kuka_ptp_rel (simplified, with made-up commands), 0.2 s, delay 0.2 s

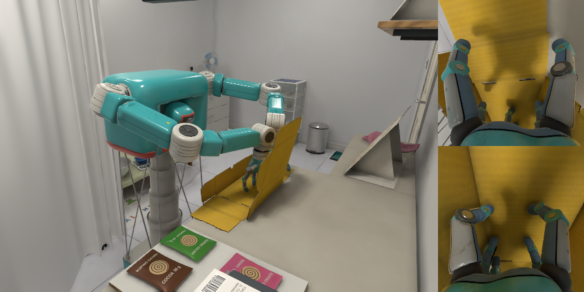R joints 75 10 -66 66 -110 89 113, 477 19 815, -1 0 -100, -70 71 0, 75, tips 0 -45 123, 44 0 123, 0 44 123, -44 0 123. L joints 78 40 -80 92 -94 85 101, 462 153 836, -6 8 -99, 83 56 0, 126, tips 0 81 118, 81 0 119, 0 -81 118, -79 0 119. Torso joints 408. Base. Camera 857 -855 1327, -51 79 -34, 84 55 2

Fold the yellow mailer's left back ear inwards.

R: PTP_REL {A1 0.00, A2 0.03, A3 -0.01, A4 0.14, A5 -0.01, A6 0.04, A7 0.11}
R: GRIP(75.2)
L: PTP_REL {A1 -1.36, A2 7.25, A3 -0.53, A4 6.16, A5 -0.56, A6 -4.34, A7 -11.97}
